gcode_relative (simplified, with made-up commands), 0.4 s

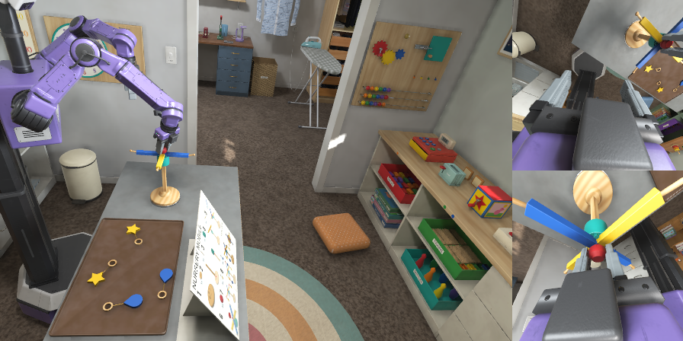R 495 -263 273, -15 29 -94, -88 -47 -1, 31. L 418 -50 452, 0 0 -100, 0 -100 0, 94. Base. Camera 230 -1433 992, 45 70 -56, 88 -47 12

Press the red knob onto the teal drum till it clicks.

T1 G91 G1 X-0.3 Y0.4 Z-0.3 A0.0 B0.0 C0.0 S49.8
